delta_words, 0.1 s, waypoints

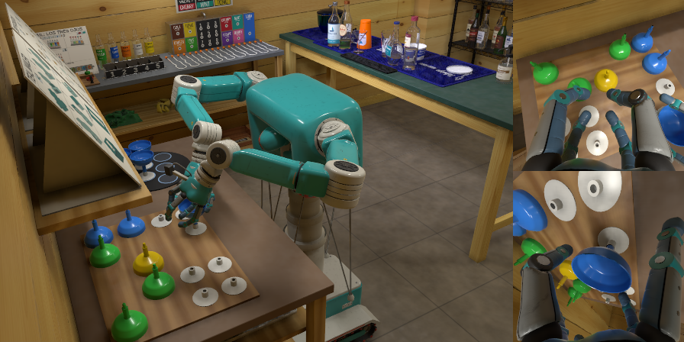R -228 769 1169, -26 89 -39, 83 0 -55, 96, tips 0 -54 123, 96 0 109, 0 55 123, -94 0 111. L -240 687 990, -64 77 -8, -63 -45 64, 36, tips 0 25 123, 25 0 123, 0 -25 123, -24 0 123. Base. Camera 871, -2 49 87, 100 5 0

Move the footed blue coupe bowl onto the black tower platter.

R down 4 cw 1 close 25t500510500i500500501m500484500r498500497 L right 0 tipaway 1 close 1t500501500i500500500m500500500r500500500 B499500500
